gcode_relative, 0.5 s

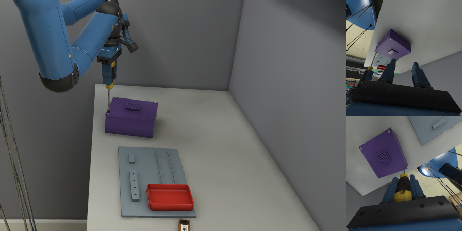R 433 103 212, 11 9 -99, -71 -69 -14, 31. L 587 329 247, 11 -59 -80, 99 7 9, 44. Base. Camera -186 -1236 735, 51 76 -40, 85 -51 11

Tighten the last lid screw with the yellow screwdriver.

T1 G91 G1 X-2.7 Y-1.2 Z0.0 A2.3 B3.6 C-29.8 S0.0
